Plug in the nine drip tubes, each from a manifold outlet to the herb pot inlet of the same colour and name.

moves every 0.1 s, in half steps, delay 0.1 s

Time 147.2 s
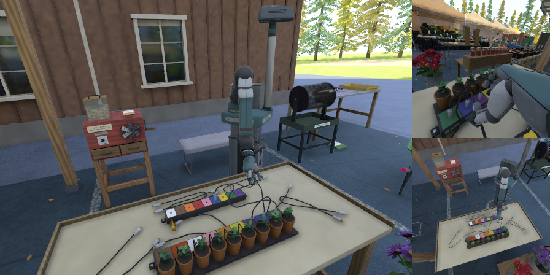C522 R555642448538580454445480419027t516518606i516576608m507543574e549528532

R583498558511456542500
R583496560511454542500
R583496560511452542500
R585498562509450542500
R585500562507450539500
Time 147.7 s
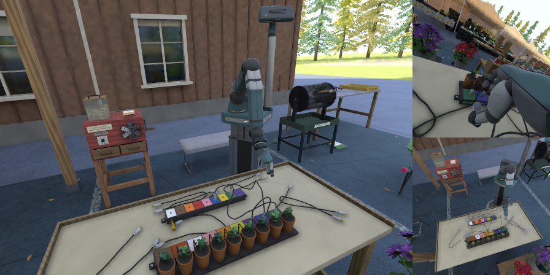C522 R574641464518595474491475404027t516518606i516575608m507543574e559519538

R583502560505448539500
R581508559503448537500
R577528559503450535500
R573552556502452533500
R566582551500454530500
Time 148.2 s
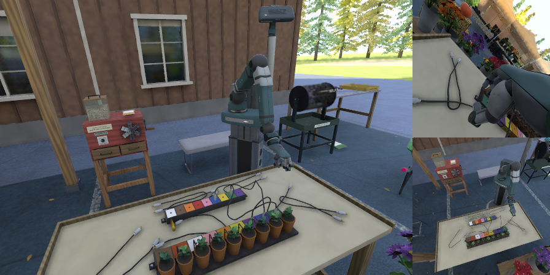C522 R593645480495598480542484411027t516518606i516575608m507543574e570515544

R560602546499458526500
R555608542499462522500
R549600541499464520500
R538576531498472516500
R527550522499482510500
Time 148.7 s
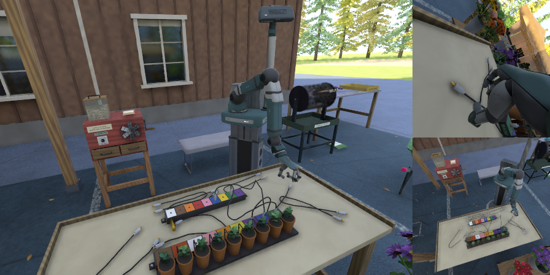C522 R606671491481595475573496432027t516518606i516575608m507543574e584532537

R515526512499490504500
hold
hold
hold
hold
R502506498500498502500t501505500i501494500
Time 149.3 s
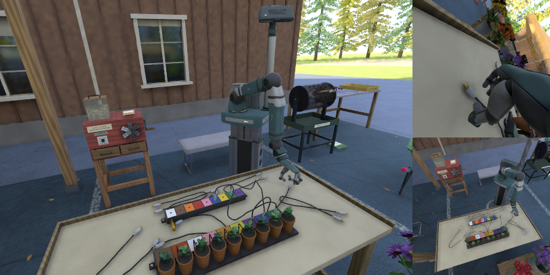C522 R609675493480594473577498436027t516518606i516575608m507543574e588538536

R504514497499496504500t501511500i501488500
R504518497497496504500i501488500
R503520496t501508500i502488500
R500524500500498500500i501495500
R500524500t501505500i501495500
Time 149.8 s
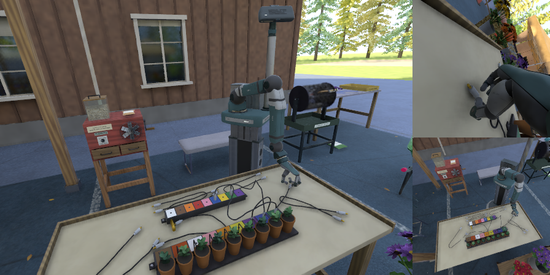C522 R610680492479594472579499438008t517529606i518561608m507543574e589542535

R500518500500500500500t500506500
R500510500t500499500i500497499
Rt500498499i501495498m500500499
Rt500500498i501493497m500500497
R500502500t501503498
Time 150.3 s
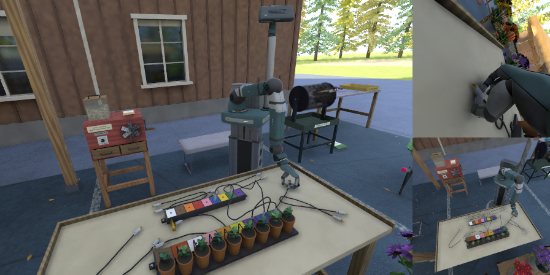C522 R610683492479594472579499438004t518531606i519557607m507543573e589545534

R500502500t501505498i501495499m500500497
R500502500507510495500m500500497
R500502500514522486500t500503498m500500497
R498504498521538477500i501493497m500500497
R496504499524550469500i500494497m500500497
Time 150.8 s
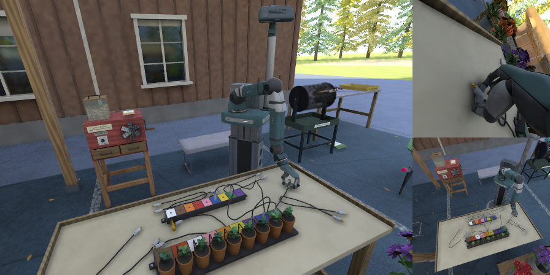C522 R610683492482596480572499431002t518533606i519557608m507543569e589545534

R496504499525556465500m500500497
R496504499521558462500t500501499m500500497
R496504501517558460500m500500497
R496504501514558457500m500501498
R496504501510556455500
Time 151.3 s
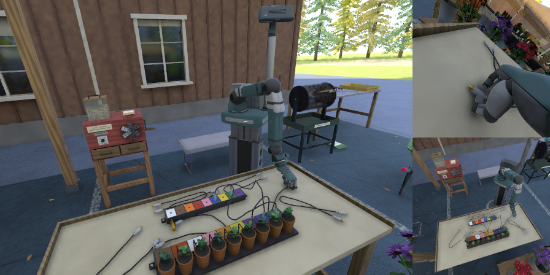C522 R611684493511599501529497404002t518533605i518556608m507544564e587545533

R498504502506554452500
R498504502501552450500
R497504504497548447500t500502499i501494497m500501499
R497504504494538455500
R498504502495526465500
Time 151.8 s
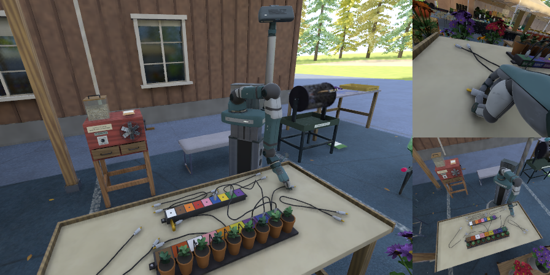C522 R612683493550586489483497401003t518533606i518556608m507545563e586552530

R498502500497514479500
R498502500
Rt500501499
hold
Ri501495498
Rt499502498i501494497m500500501
Rt500509495i502489493m500499502
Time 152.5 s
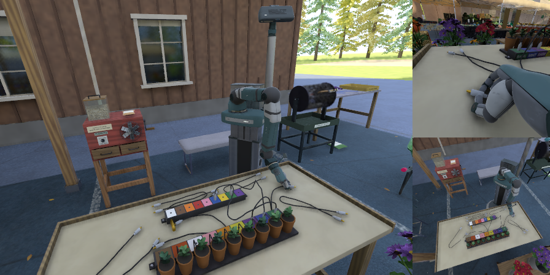C522 R612683493559579482474498403003t519533606i519556608m507545562e586556530

Rt501516491i504482488
Rt502519488i505480485
Rt502520488i505478485m500500499
R500488500500500500500t502521488
R498470500500498502500i505478484m500501499
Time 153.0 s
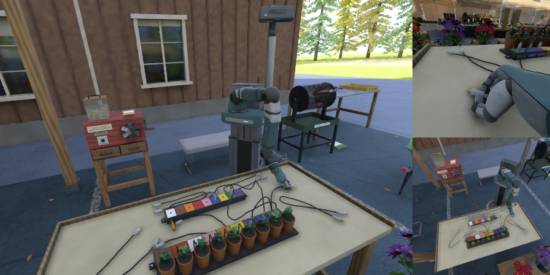C522 R612683493559579482474498403002t519534606i519556608m507544564e586556530

R492440499495494509500t501518489i504480486m500501499
R484412498490488517500t501514491i504483489m500501498
R474394497485484524500t500510494i503487492
R470388496482480530500t500512492i503485490m500500499
R468384496481478534500t501515491i504483488
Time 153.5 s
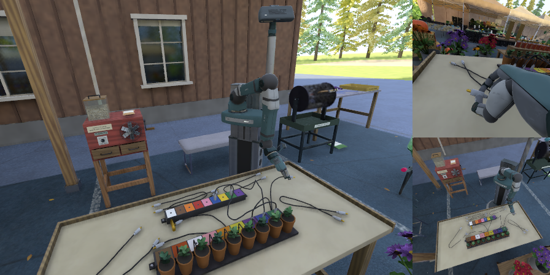C522 R607664492549585481484487402002t518533607i518556609m507546561e582539533

R468386498481478534500t501517490i504481487m500500501
R468386498481478534500t502519488i505480485
R468386498481478534500t502521486i505478483
R468388496481478536500
R464392497481478540500
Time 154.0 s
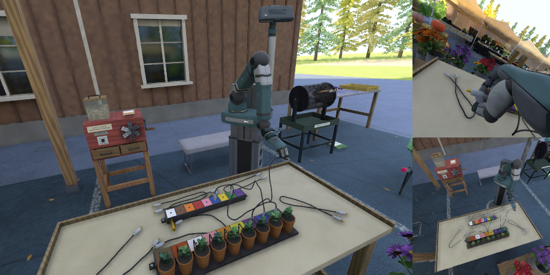C522 R598634491526593473511469405002t518533607i519556609m507546562e573511548

R460404497480474546500t502520487
R456420496477472551500t501516490i504482487
R452446496474472555500t500512493i503485490m500500499
R450470495474472557500t500509494i503487492
R450490493476472559500
